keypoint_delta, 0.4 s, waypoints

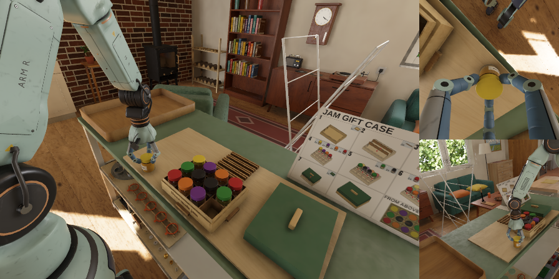R -224 462 563, 0 100 -1, -88 0 47, 40, tips 0 -28 146, 25 14 146, -24 14 145. Base. Camera 533, 2 55 84, 100 -4 0

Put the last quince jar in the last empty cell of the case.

R502425498487501507513501494t500519492i476486488m523487488
